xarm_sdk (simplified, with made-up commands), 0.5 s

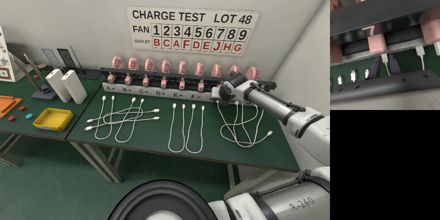R 764 -291 819, 50 -9 -86, -18 -98 0, 25. Base. Camera 248 -3 1344, 66 -2 -75, -4 -100 0
arm.set_servo_cartesian([764.0, -291.1, 818.6, -179.8, -30.6, -10.7])
arm.set_gripper_position(191)
base.move(0.0, 0.0, 0.0)

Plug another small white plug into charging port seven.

arm.set_servo_cartesian([701.1, -312.4, 880.8, -179.9, -30.2, -18.6])
arm.set_gripper_position(160)
base.move(0.1, 0.0, 0.0)
